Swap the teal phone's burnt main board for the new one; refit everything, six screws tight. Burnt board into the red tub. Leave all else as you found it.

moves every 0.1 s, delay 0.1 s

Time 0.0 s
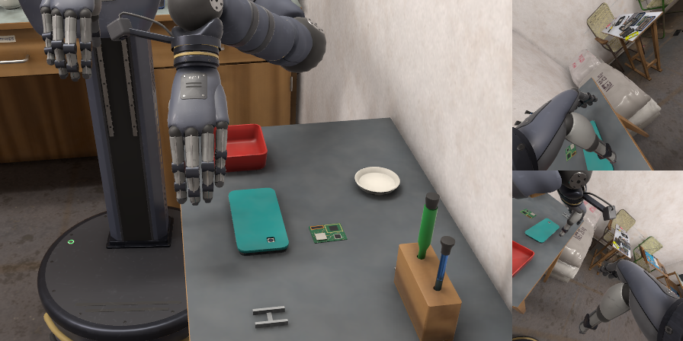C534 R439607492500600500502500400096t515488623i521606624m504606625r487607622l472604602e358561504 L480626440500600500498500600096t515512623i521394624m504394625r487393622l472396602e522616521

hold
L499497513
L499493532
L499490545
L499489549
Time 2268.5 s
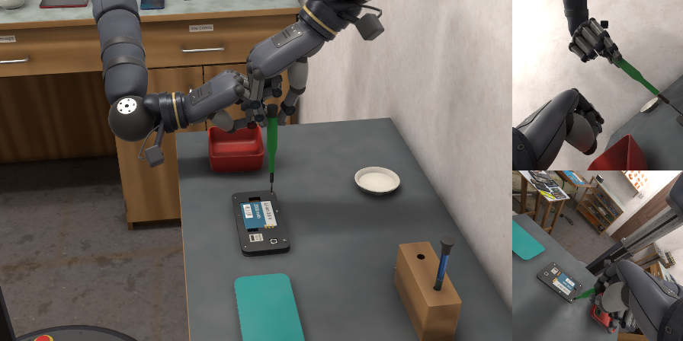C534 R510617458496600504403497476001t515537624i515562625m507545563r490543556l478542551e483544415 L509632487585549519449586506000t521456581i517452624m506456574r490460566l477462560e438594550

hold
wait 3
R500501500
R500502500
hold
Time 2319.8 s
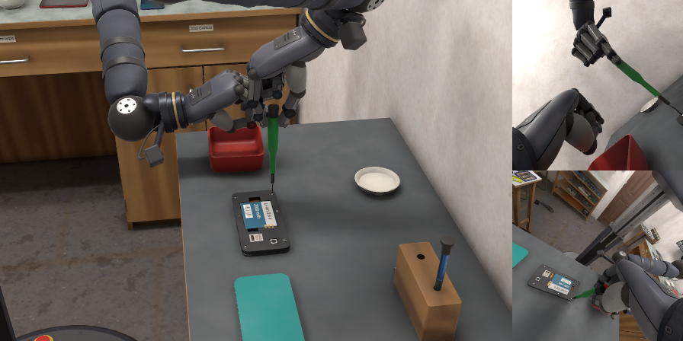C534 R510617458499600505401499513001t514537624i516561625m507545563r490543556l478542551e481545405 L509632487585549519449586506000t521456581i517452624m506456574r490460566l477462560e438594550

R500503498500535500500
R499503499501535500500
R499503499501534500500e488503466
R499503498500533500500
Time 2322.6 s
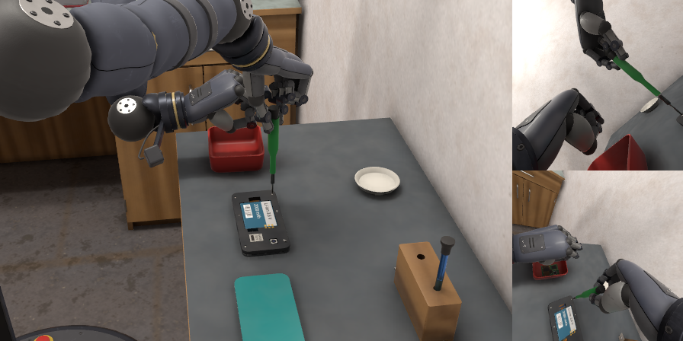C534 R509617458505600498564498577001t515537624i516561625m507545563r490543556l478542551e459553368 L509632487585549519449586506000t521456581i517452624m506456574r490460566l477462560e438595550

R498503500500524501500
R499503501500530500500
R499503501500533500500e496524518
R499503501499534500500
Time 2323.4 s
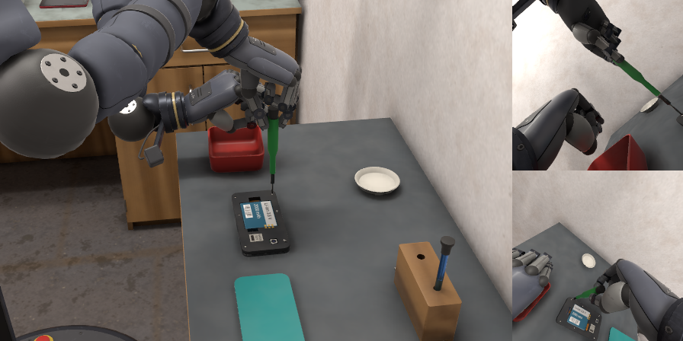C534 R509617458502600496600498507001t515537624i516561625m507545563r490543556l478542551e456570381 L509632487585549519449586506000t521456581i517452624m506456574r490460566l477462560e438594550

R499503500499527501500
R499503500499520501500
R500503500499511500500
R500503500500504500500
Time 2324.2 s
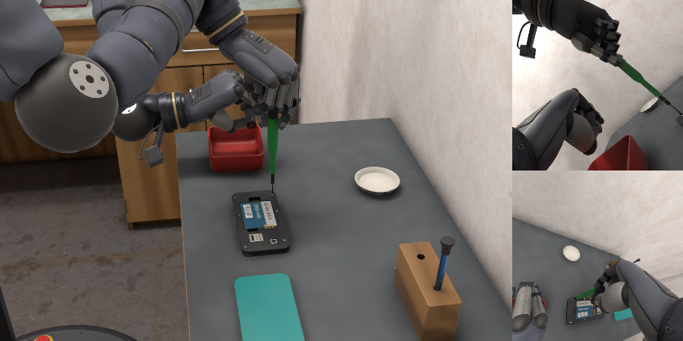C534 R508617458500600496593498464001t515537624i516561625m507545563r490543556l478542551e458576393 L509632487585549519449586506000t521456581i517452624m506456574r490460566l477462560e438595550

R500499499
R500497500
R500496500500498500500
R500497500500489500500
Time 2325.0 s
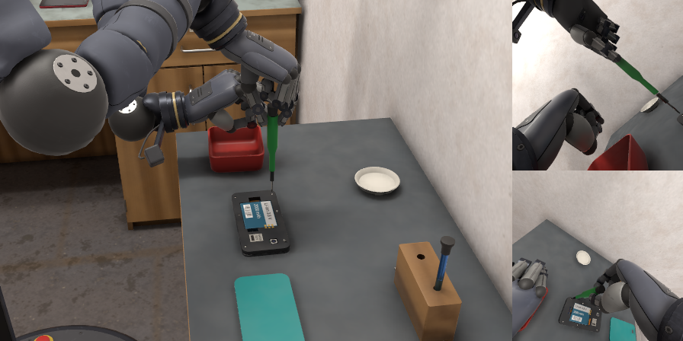C534 R508616458502600495599499517001t516537624i516561625m507545563r490543556l478542551e457567379 L509632487585549519449586506000t521456581i517452624m506456574r490460566l477462560e438594550

R500500498501444500500
R500500499501450501500
R501499500501456501500e516458485
R501499500501460500500
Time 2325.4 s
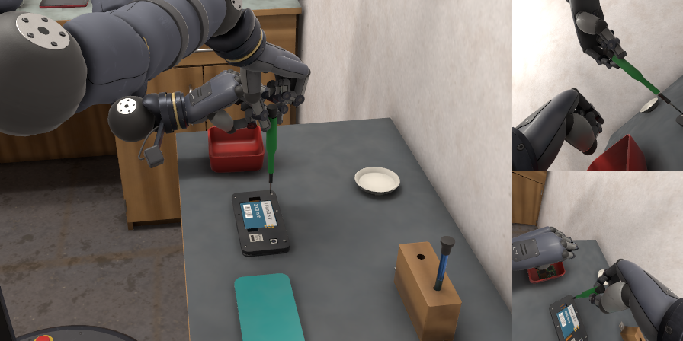C534 R508617457504600497567500574001t516537624i516561625m507545563r490543556l478542551e458556369 L509632487585549519449586506000t521456581i517452624m506456574r490460566l477462560e438594550

R502499499501464500500
R502499499501467500500
R502499500500468500500
R501500500500465500500
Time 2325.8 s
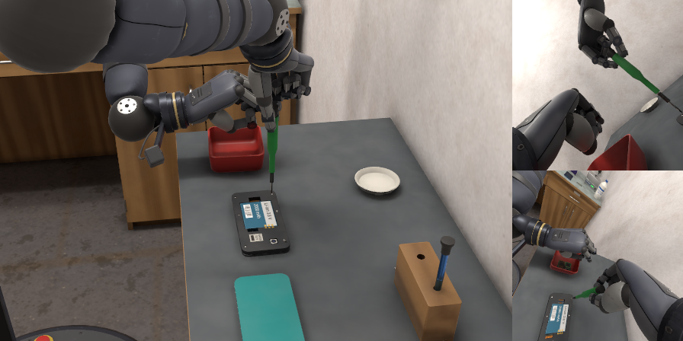C534 R509616457505600500521499598001t516537624i516561625m507545563r490543556l478542551e465543368 L509632487585549519449586506000t521456581i517452624m506456574r490460566l477462560e438594550

R501499501500462501500e505519518
R500499501501459501500
R500500501501453500500
R501500501500447500500
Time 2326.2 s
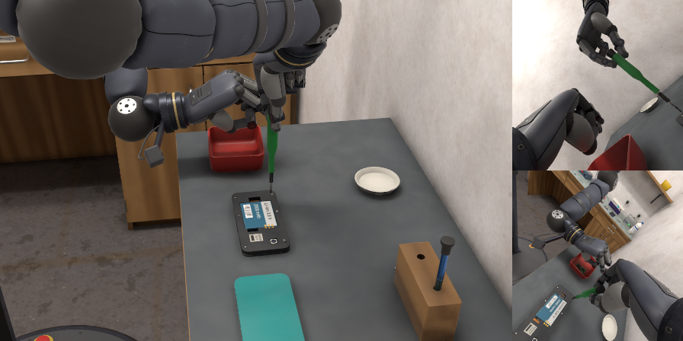C534 R509616457504600503456499590001t516537624i516561625m507545563r490543556l478542551e470549379 L509632487585549519449586506000t521456581i517452624m506456574r490460566l477462560e438595550

R501500502500444500500
R501499502500443500500e523492554
R501500502499443499500e521486555
R501500501499445499500
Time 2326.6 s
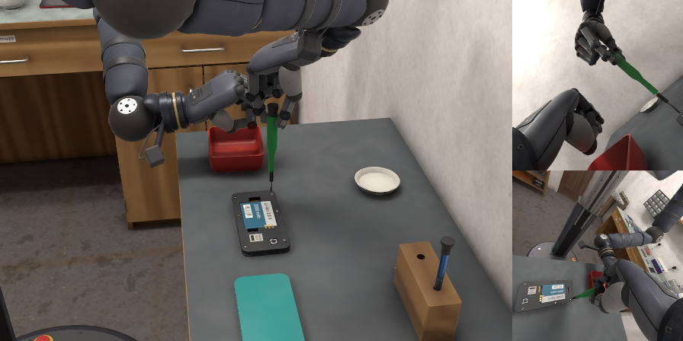C534 R510616458500600506407498538001t516537624i516561625m507545563r490543556l478542551e478548396 L509632487585549519449586506000t521456581i517452624m506456574r490460566l477462560e438594550

R500500500499454499500e511489541
R500500500499466499500
R501500499499481499500
R500502499499493500500
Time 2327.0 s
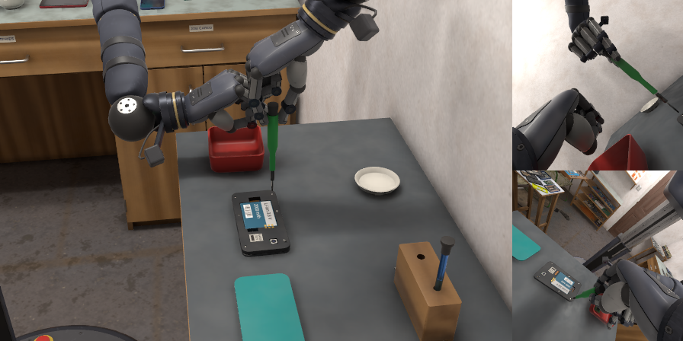C534 R509616459497600506402499479001t516537624i516561625m507545563r490543556l478542551e483543412 L509632487585549519449586506000t521456581i517452624m506456574r490460566l477462560e438594550

hold
hold
hold
R500501500
hold
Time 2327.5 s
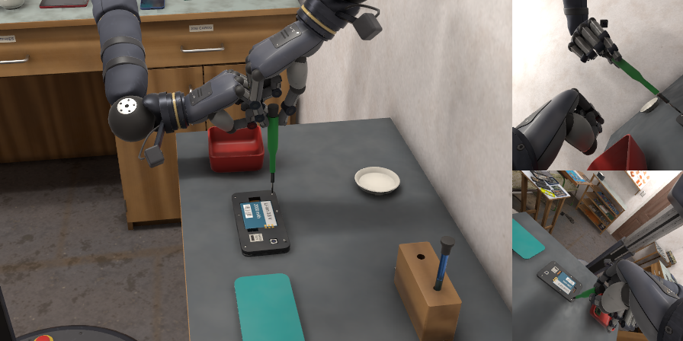C534 R510617458497600505403499476001t516537624i516561625m507545563r490543556l478542551e483543414 L509632487585549519449586506000t521456581i517452624m506456574r490460566l477462560e438594550

hold
hold
R499499501
hold
R500500501
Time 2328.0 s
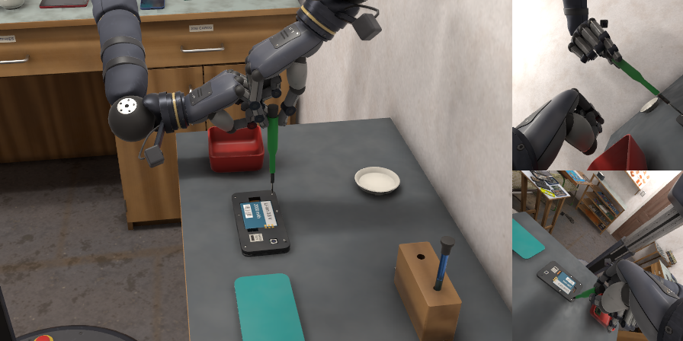C534 R509617459497600505403499476001t516537624i516561625m507545563r490543556l478542551e483543414 L509632487585549519449586506000t521456581i517452624m506456574r490460566l477462560e438594550

hold
R500501500
hold
hold
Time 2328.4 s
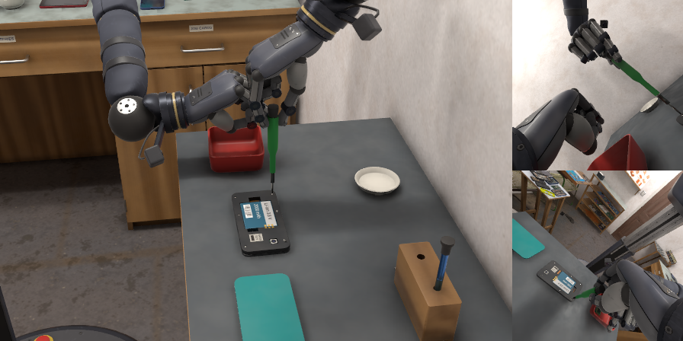C534 R510617459497600505403499476001t516537624i516561625m507545563r490543556l478542551e483543414 L509632487585549519449586506000t521456581i517452624m506456574r490460566l477462560e438594550

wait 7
R499499500
hold
hold
hold
hold
hold
hold
R500500500
hold
hold
R500501500
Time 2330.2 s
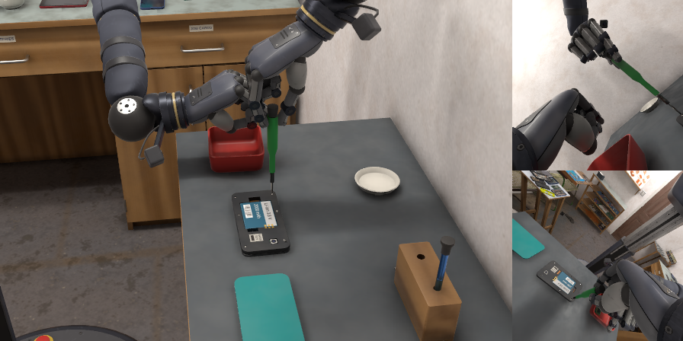C534 R509617459497600505403499476001t516537624i516561625m507545563r490543556l478542551e483543414 L509632487585549519449586506000t521456581i517452624m506456574r490460566l477462560e438594550

R500502500
R500502500
hold
hold
R500502500
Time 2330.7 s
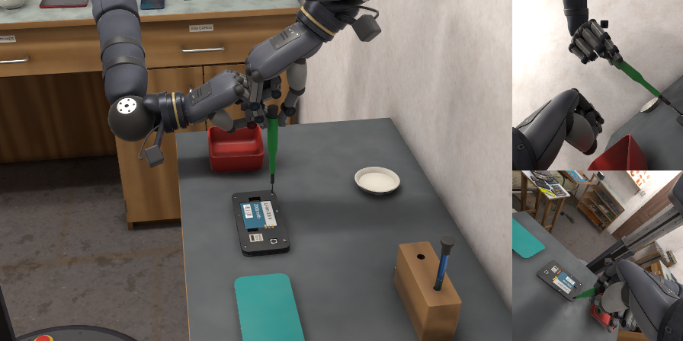C534 R510617459497600505403499476001t516537624i516561625m507545563r490543556l478542551e483544415 L509632487585549519449586506000t521456581i517452624m506456574r490460566l477462560e438594550

hold
R500503500
R500503500500501500500
R500503500500507500500
R500503499500514500500
R501503499500523500500
R501503498500530500500
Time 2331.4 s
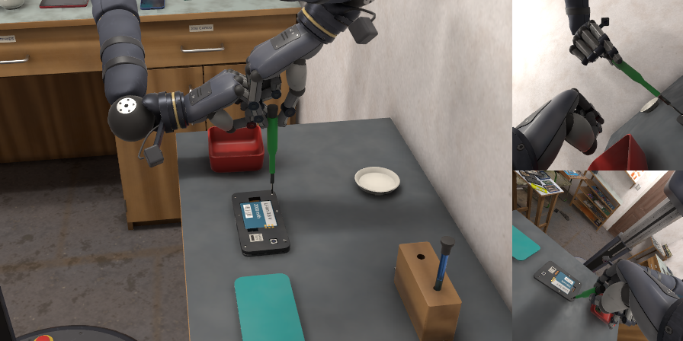C534 R509618459498600505401499486001t516537624i516561625m507545563r490543556l478542551e483544413 L509632487585549519449586506000t521456581i517452624m506456574r490460566l477462560e438594550

R501503498500534500500e495504471
R500503498500535500500
R500503498500534500500
R500503499500534500500
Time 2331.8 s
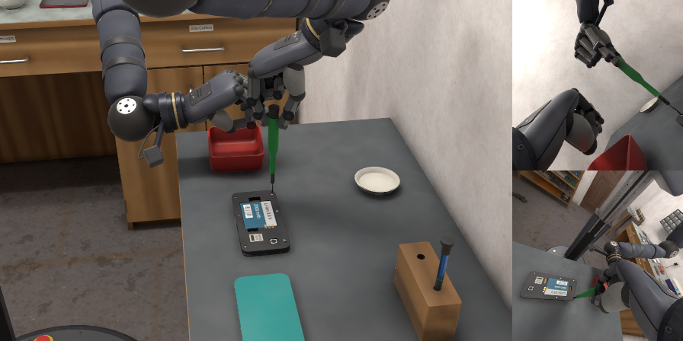C534 R510618458500600505405499532001t516537624i516561625m507545563r490543556l478542551e481546402 L509632487585549519449586506000t521456581i517452624m506456574r490460566l477462560e438595550

R500503499500535500500
R500503498501534500500e486502466
R500503498501527500500
R500503498500520500500
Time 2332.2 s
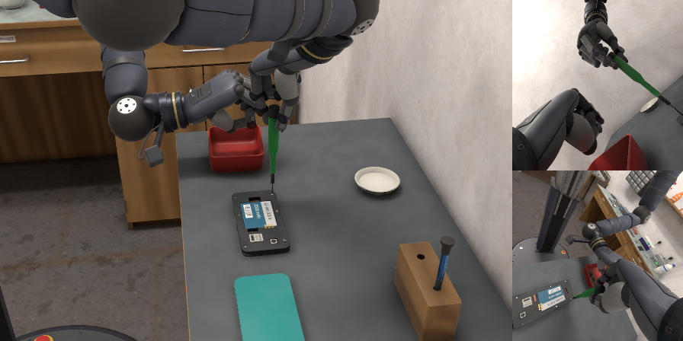C534 R510618458503600504436499577001t516537624i516561625m507545563r490543556l478542551e474548386 L509632487585549519449586506000t521456581i517452624m506456574r490460566l477462560e438594550

R500503500500511500500
hold
hold
hold
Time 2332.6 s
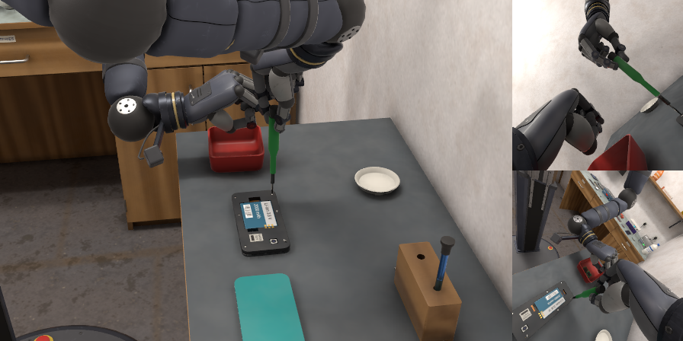C534 R510618458504600504446498584001t516537624i516561625m507545563r490543556l478542551e473548383 L509632487585549519449586506000t521456581i517452624m506456574r490460566l477462560e438594550

R499503499500507500500
R498503498500515500500
R498503498500524500500
R499503498500530500500
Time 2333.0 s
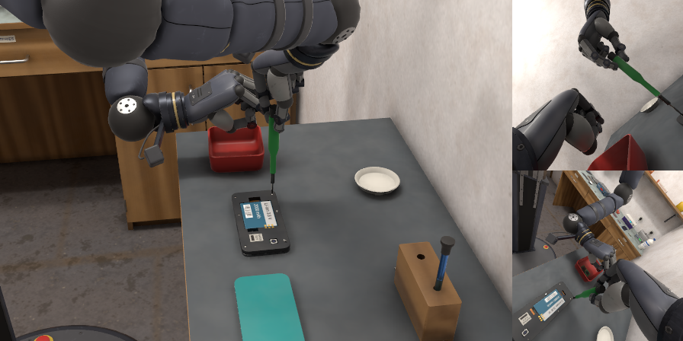C534 R510618458504600504455498589001t516537624i516561625m507545563r490543556l478542551e471548380 L509632487585549519449586506000t521456581i517452624m506456574r490460566l477462560e438594550

R499503498499534500500e489492478
R499503499499534500500
R499503499500534500500
R498503500501533500500e490501488
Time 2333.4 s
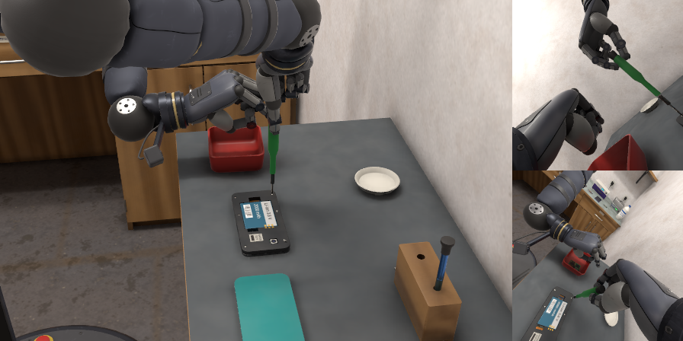C534 R510618457505600500500500600001t516537624i516561625m507545563r490543556l478542551e467545372 L509632487585549519449586506000t521456581i517452624m506456574r490460566l477462560e438594550

R498503500500533500500e486514491
R498503500500533500500
R499503499500528500500
R500503499500521500500
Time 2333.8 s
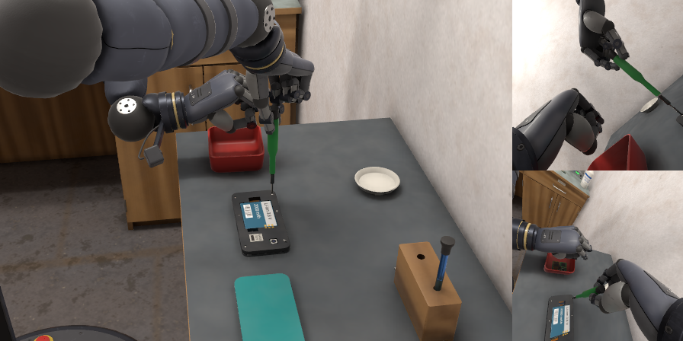C534 R509618457505600498547499588001t516537624i516561625m507545563r490543556l478542551e461549368 L509632487585549519449586506000t521456581i517452624m506456574r490460566l477462560e438594550

R501503500500512500500
R500503500500505500500
Rt502518493i503482493
hold
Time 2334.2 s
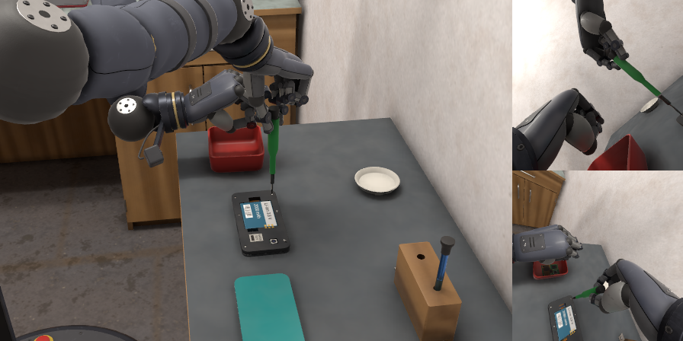C534 R509618457505600498563498577001t516537624i516561625m507545563r490543556l478542551e459553368 L509632487585549519449586506000t521456581i517452624m506456574r490460566l477462560e438594550

hold
R499503500500506500500
R499503500500514500500
R499503500500523501500
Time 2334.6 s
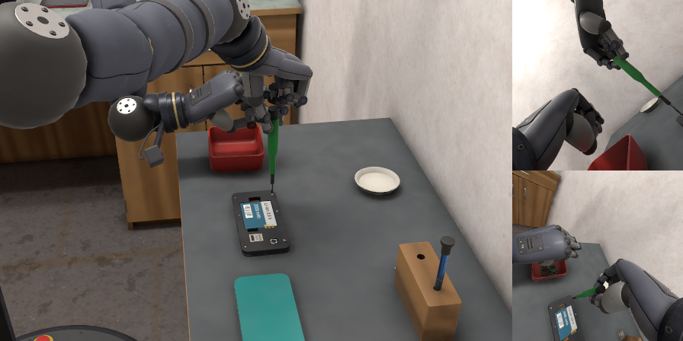C534 R509618457505600498568498573001t515537624i516561625m507545563r490543556l478542551e458554368 L509632487585549519449586506000t521456581i517452624m506456574r490460566l477462560e438594550

R499503501500530501500
R499503501499533500500
R499503501499534500500e498523522
R500503500500535500500
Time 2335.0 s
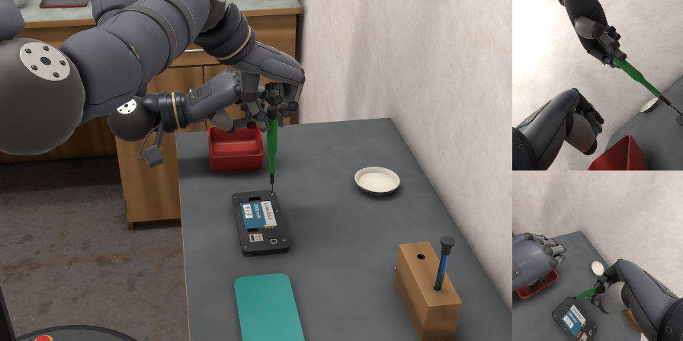C534 R508618457503600496592499539001t515537624i516561625m507545563r490543556l478542551e456564373 L509632487585549519449586506000t521456581i517452624m506456574r490460566l477462560e438594550

R500503500500535500500
R499503501499534500500
R500503501499534500500e504517533
R500503501499528500500
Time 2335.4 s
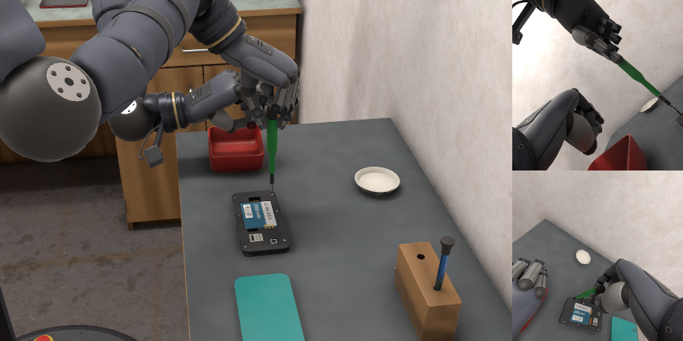C534 R508618458501600496599499490001t515537624i516561625m507545563r490543556l478542551e456572384 L509632487585549519449586506000t521456581i517452624m506456574r490460566l477462560e438594550

R500503500499521500500
R500503500500512501500
R499503500500505501500
hold
